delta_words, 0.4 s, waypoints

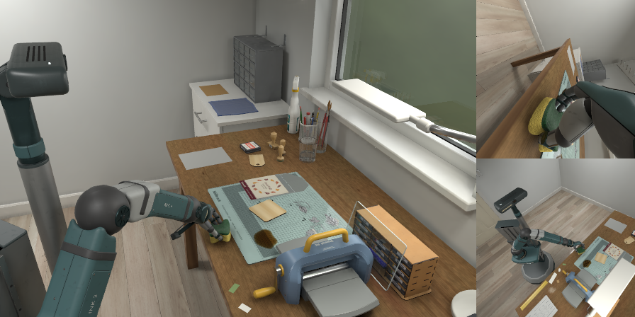R -72 820 1038, 51 85 14, -18 -5 98, 58, tips 15 10 124, 20 83 125, 4 82 125. Camera 851, 0 47 88, 100 1 0

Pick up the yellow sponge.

R right 51 up 31 near 11 cw 5 close 15t500506500i500495500m500498500
